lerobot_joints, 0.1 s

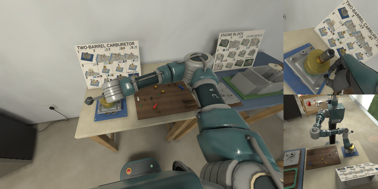R joints 89 21 -99 118 46 -85 88, 470 70 85, 3 -8 -100, 98 21 1, 6, tips 15 32 124, 16 62 126, 6 43 74, -10 40 65, -21 39 59. Torso joints 681. Base. Head -10 52. Camera 128 -15 548, 60 -11 -79, -17 -98 0
{"j1.pos": 88.8, "j2.pos": 20.7, "j3.pos": -98.7, "j4.pos": 118.0, "j5.pos": 46.5, "j6.pos": -85.1, "j7.pos": 88.0, "grip.pos": 6, "thumb_x.pos": 15.1, "thumb_y.pos": 31.6, "thumb_z.pos": 124.4, "index_x.pos": 15.6, "index_y.pos": 62.1, "index_z.pos": 125.6, "middle_x.pos": 5.9, "middle_y.pos": 43.3, "middle_z.pos": 74.1, "ring_x.pos": -9.8, "ring_y.pos": 40.4, "ring_z.pos": 65.0, "little_x.pos": -21.4, "little_y.pos": 39.4, "little_z.pos": 59.3, "t1.pos": 681.3, "forward.pos": 0.0, "left.pos": 0.0, "turn_left.pos": 0.0, "pan.pos": -10.0, "tilt.pos": 52.0}

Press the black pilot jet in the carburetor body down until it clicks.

{"j1.pos": 88.9, "j2.pos": 20.6, "j3.pos": -98.5, "j4.pos": 117.9, "j5.pos": 46.8, "j6.pos": -85.2, "j7.pos": 87.9, "grip.pos": 7, "thumb_x.pos": 15.3, "thumb_y.pos": 32.0, "thumb_z.pos": 124.5, "index_x.pos": 15.1, "index_y.pos": 61.3, "index_z.pos": 125.5, "middle_x.pos": 5.8, "middle_y.pos": 43.5, "middle_z.pos": 73.9, "ring_x.pos": -9.8, "ring_y.pos": 40.4, "ring_z.pos": 65.8, "little_x.pos": -20.9, "little_y.pos": 39.0, "little_z.pos": 59.4, "t1.pos": 681.3, "forward.pos": 0.0, "left.pos": -0.1, "turn_left.pos": 0.0, "pan.pos": -10.0, "tilt.pos": 52.0}
